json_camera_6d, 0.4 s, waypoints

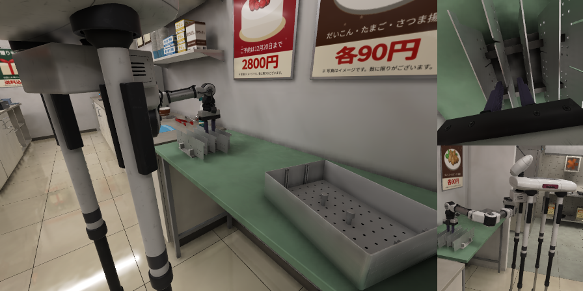R -46 -73 1089, 4 94 33, -84 21 -50, 30. Base. Camera 376, -4 -94 -33
{"arm": {"position": [-0.046, -0.073, 1.089], "rotation": [0.542, 0.260, -0.799, -0.839, 0.212, -0.501], "gripper": 0.030}, "base": [0.000, 0.000, 0.000]}

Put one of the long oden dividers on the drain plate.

{"arm": {"position": [-0.044, -0.059, 1.092], "rotation": [0.542, 0.259, -0.800, -0.840, 0.213, -0.500], "gripper": 0.030}, "base": [0.000, 0.000, 0.000]}
